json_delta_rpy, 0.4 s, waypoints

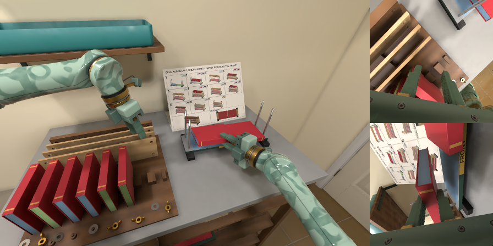R 629 23 99, 59 78 -19, -19 -10 -98, 22. L 483 291 181, 12 -19 -97, -38 -92 14, 38. Base. Head 18 37. Camera 159 27 512, 76 24 -60, 31 -95 0

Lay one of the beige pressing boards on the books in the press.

{"right": {"position": {"x": -0.3, "y": 0.2, "z": 1.1}, "rotation": {"roll": 0.3, "pitch": -0.2, "yaw": 0.0}, "grip": 0.00}, "left": {"position": {"x": -35.6, "y": 100.4, "z": -21.5}, "rotation": {"roll": 8.7, "pitch": 5.1, "yaw": -26.1}}, "base": {"forward": -0.1, "left": 0.1, "turn_left": 0.0}, "head": {"pan": 0.1, "tilt": 0.0}}
